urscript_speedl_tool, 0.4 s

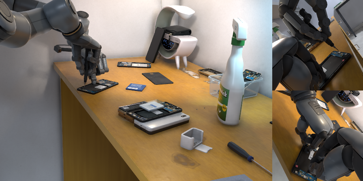R -151 307 1075, 1 100 0, 60 -1 80, 0, tips 21 40 122, 24 52 123, 6 56 124, -14 43 56. L -122 361 1131, 26 88 -39, -48 47 74, 0, tips 23 -44 81, 23 -40 120, 6 -44 75, -13 -40 67. Base. Camera 377, 1 32 95, 100 -4 0

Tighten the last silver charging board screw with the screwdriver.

speedl(in_tool([0.011, -0.008, -0.003, 0.00, 0.01, -1.88]), a=5) # right
rq_move(255) # right
set_thumb([0.003, 0.015, -0.008]) # right
set_index([-0.003, -0.008, -0.004]) # right
set_middle([0.000, -0.008, -0.005]) # right
set_ring([0.000, 0.000, 0.000]) # right
speedl(in_tool([0.000, 0.000, 0.000, 0.00, 0.00, 0.00]), a=5) # left
rq_move(255) # left
set_thumb([0.000, 0.000, 0.000]) # left
set_index([0.000, 0.000, 0.000]) # left
set_middle([0.000, 0.000, 0.000]) # left
set_ring([0.000, 0.000, 0.000]) # left
set_base([0.000, 0.000, 0.000])
